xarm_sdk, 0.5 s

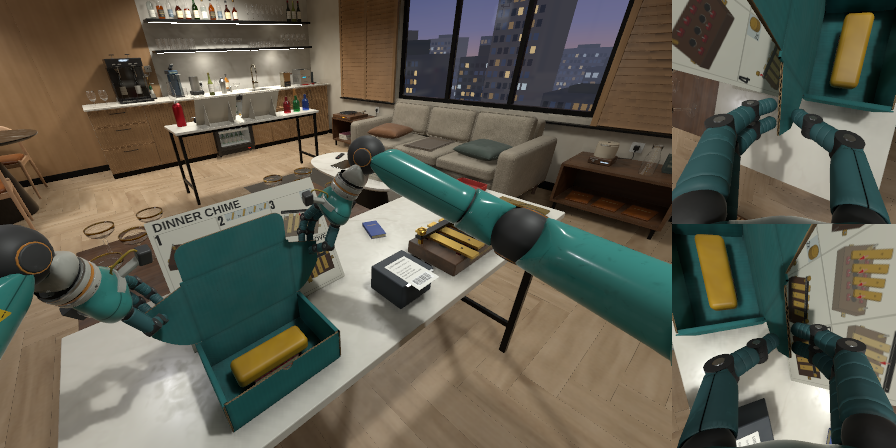R 683 -108 998, 30 43 -85, 95 -5 31, 13, tips 0 -14 143, 12 16 145, -12 16 145. L 653 205 997, 39 -36 -85, -92 -23 -32, 15, tips 0 17 145, 12 -16 147, -12 -16 147. Base. Camera 163 134 1366, 75 -45 -49, -53 -85 -4
right.set_servo_cartesian([683.0, -108.1, 997.9, 160.0, -25.2, 95.5])
right.set_gripper_position(86)
right.move_thumb(0.0, -14.1, 143.5)
right.move_index(11.5, 15.8, 145.2)
right.move_middle(-11.5, 15.8, 145.1)
left.set_servo_cartesian([652.6, 204.9, 996.7, -159.5, -25.2, -84.7])
left.set_gripper_position(104)
left.move_thumb(0.0, 16.8, 145.0)
left.move_index(11.5, -15.8, 146.8)
left.move_middle(-11.5, -15.9, 146.7)
base.move(0.0, 0.0, 0.0)

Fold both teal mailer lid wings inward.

right.set_servo_cartesian([685.0, -104.9, 991.4, 159.9, -25.2, 95.6])
right.set_gripper_position(107)
right.move_thumb(0.0, -16.8, 145.6)
right.move_index(11.5, 15.9, 146.8)
right.move_middle(-11.5, 16.4, 146.7)
left.set_servo_cartesian([655.4, 202.8, 989.6, -159.5, -25.2, -84.7])
left.set_gripper_position(105)
left.move_thumb(0.0, 17.2, 145.1)
left.move_index(11.5, -15.1, 146.2)
left.move_middle(-11.5, -16.0, 146.8)
